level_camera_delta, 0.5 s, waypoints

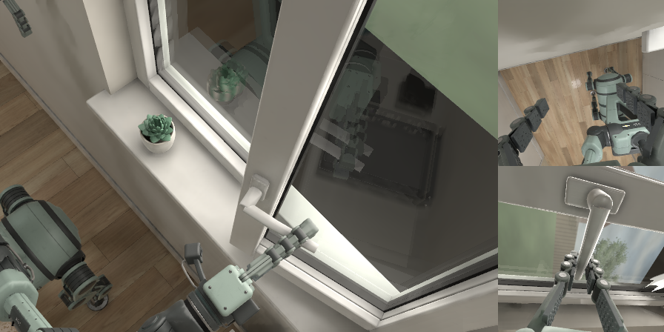R 145 701 205, 78 -12 61, -7 -99 -10, 15. L -473 995 803, 0 100 0, 69 0 -73, 116. Camera 1140, 9 91 40, 100 -9 0

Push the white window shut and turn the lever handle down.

R547502569499527501485 L500500500
